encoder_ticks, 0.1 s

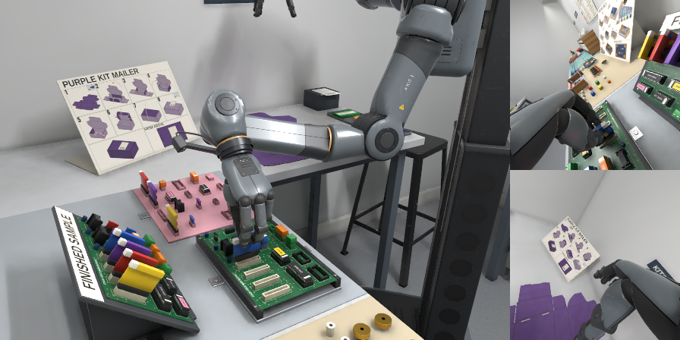R joints 49 74 -17 116 -110 93 -136, 508 -196 1239, 0 0 -100, 100 0 0, 96, tips 17 -13 122, 29 106 123, 6 107 125, -18 107 121. L joints 11 17 30 84 -34 -110 95, 354 616 935, -5 8 -100, 70 -70 -9, 3, tips 17 -37 123, 24 -57 124, 6 -57 124, -14 -42 56. Torso joints 754. Base. Camera 159 1225 1342, 26 -88 -41, -96 -28 0
2611,2890,1849,3371,801,3108,497,96,17,-13,122,29,106,123,6,107,125,-18,107,121,2178,2239,2390,3004,1658,800,3130,3,17,-37,123,24,-57,124,6,-57,124,-14,-42,56,754,0,0,2048

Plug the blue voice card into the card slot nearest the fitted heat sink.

2609,2890,1849,3372,801,3107,498,96,17,-13,122,29,106,124,6,107,125,-18,107,121,2179,2230,2397,2999,1649,810,3130,0,19,-49,119,24,-51,122,6,-52,122,-13,-42,56,755,0,0,2048
